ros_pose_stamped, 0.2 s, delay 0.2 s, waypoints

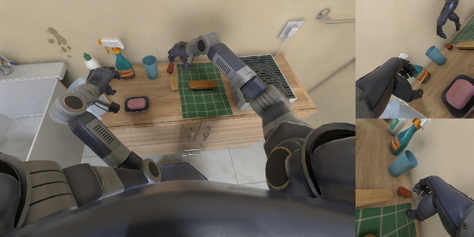R 659 -57 890, 29 -1 -96, 56 81 17, 51, tips 15 14 125, 21 80 126, 4 80 125, -13 81 122, -27 83 109. L 490 221 953, 48 1 -88, -84 30 -45, 43, tips 15 -18 124, 21 -76 125, 4 -76 125, -12 -77 122, -27 -79 109. Base. Head -5 64. Camera 95 -6 1396, 43 -4 -90, -9 -100 0
right_pose: {position: {x: 0.6590, y: -0.0574, z: 0.8903}, orientation: {x: 0.303, y: 0.941, z: 0.042, w: 0.143}}
right_gripper: {position: 0.0514}
right_thumb: {thumb_x: 0.0152, thumb_y: 0.0138, thumb_z: 0.1245}
right_index: {index_x: 0.0208, index_y: 0.0800, index_z: 0.1256}
right_middle: {middle_x: 0.0040, middle_y: 0.0803, middle_z: 0.1252}
right_ring: {ring_x: -0.0126, ring_y: 0.0809, ring_z: 0.1217}
right_little: {little_x: -0.0274, little_y: 0.0830, little_z: 0.1093}
left_pose: {position: {x: 0.4896, y: 0.2208, z: 0.9527}, orientation: {x: -0.573, y: 0.781, z: -0.143, w: 0.201}}
left_gripper: {position: 0.0434}
left_thumb: {thumb_x: 0.0153, thumb_y: -0.0177, thumb_z: 0.1243}
left_index: {index_x: 0.0210, index_y: -0.0762, index_z: 0.1253}
left_middle: {middle_x: 0.0041, middle_y: -0.0760, middle_z: 0.1250}
left_ring: {ring_x: -0.0124, ring_y: -0.0773, ring_z: 0.1217}
left_little: {little_x: -0.0273, little_y: -0.0793, little_z: 0.1094}
base: {forward: 0.0000, left: 0.0000, turn_left: 0.000}
head: {pan: -0.089, tilt: 1.118}

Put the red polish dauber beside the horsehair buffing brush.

right_pose: {position: {x: 0.6929, y: -0.0170, z: 0.8797}, orientation: {x: 0.164, y: 0.967, z: 0.060, w: 0.185}}
right_gripper: {position: 0.0516}
right_thumb: {thumb_x: 0.0153, thumb_y: 0.0135, thumb_z: 0.1245}
right_middle: {middle_x: 0.0040, middle_y: 0.0796, middle_z: 0.1251}
right_ring: {ring_x: -0.0126, ring_y: 0.0804, ring_z: 0.1217}
right_little: {little_x: -0.0275, little_y: 0.0830, little_z: 0.1093}
left_pose: {position: {x: 0.4904, y: 0.2209, z: 0.9522}, orientation: {x: -0.573, y: 0.781, z: -0.143, w: 0.201}}
left_gripper: {position: 0.0438}
left_thumb: {thumb_x: 0.0155, thumb_y: -0.0174, thumb_z: 0.1244}
left_index: {index_x: 0.0209, index_y: -0.0767, index_z: 0.1252}
left_middle: {middle_x: 0.0041, middle_y: -0.0755, middle_z: 0.1251}
left_ring: {ring_x: -0.0124, ring_y: -0.0771, ring_z: 0.1216}
left_little: {little_x: -0.0273, little_y: -0.0791, little_z: 0.1094}
base: {forward: 0.0005, left: 0.0006, turn_left: -0.001}
head: {pan: -0.094, tilt: 1.117}
